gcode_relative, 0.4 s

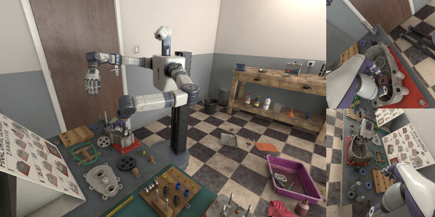R 600 131 1073, 0 0 -100, 27 96 0, 96, tips 15 -12 123, 21 106 124, 4 106 125, -13 107 122, -28 104 102. L 516 442 909, -3 6 -100, -34 94 6, 11, tips 15 -29 125, 15 -67 126, 6 -43 66, -10 -41 60, -21 -40 54. Base. Camera 621 1167 1379, -39 -82 -41, -91 42 1

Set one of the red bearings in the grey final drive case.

T2 G91 G1 X-0.5 Y-0.2 Z-11.9 A-0.2 B-0.3 C0.0 S0.0
